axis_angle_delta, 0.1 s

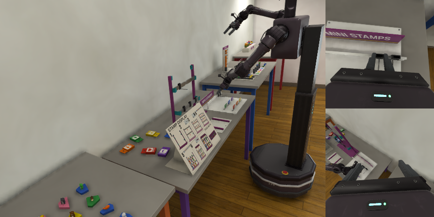R 629 -224 581, 51 54 -66, 75 -66 4, 110. L 583 51 79, 58 7 -81, 13 -99 0, 23. Base. Camera -366 1824 800, 64 -66 -39, -75 -65 -11

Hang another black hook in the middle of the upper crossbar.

right position: 0.0 0.0 0.0; rotation: -1.00 -0.09 -0.01 0.1
left position: 0.0 0.0 0.7; rotation: 0.18 0.98 -0.06 0.1; gripper: 0.0
base: 0.0 0.0 0.0
